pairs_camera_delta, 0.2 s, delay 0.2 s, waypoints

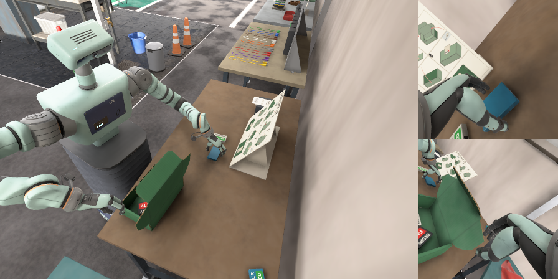R -297 224 677, 25 66 71, 97 -19 -16, 26, tips 12 20 105, 18 59 105, 3 58 105. L 31 68 1149, -4 69 72, -92 -30 24, 71, tips 13 3 104, 18 -81 106, 3 -81 105. Base. Camera 1695, 4 -69 -72

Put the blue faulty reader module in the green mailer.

R: position x=+0 y=+0 z=+0 rotation rx=+0.0 ry=-0.1 rz=-0.2 grip=+1 thumb thumb_x=+0 thumb_y=+0 thumb_z=+0 index index_x=+0 index_y=+0 index_z=+0 middle middle_x=+0 middle_y=+0 middle_z=+0 | L: position x=+0 y=+6 z=+5 rotation rx=-0.1 ry=-0.1 rz=+0.0 grip=+1 thumb thumb_x=+0 thumb_y=+0 thumb_z=+0 index index_x=+0 index_y=+1 index_z=+0 middle middle_x=+0 middle_y=+0 middle_z=+0
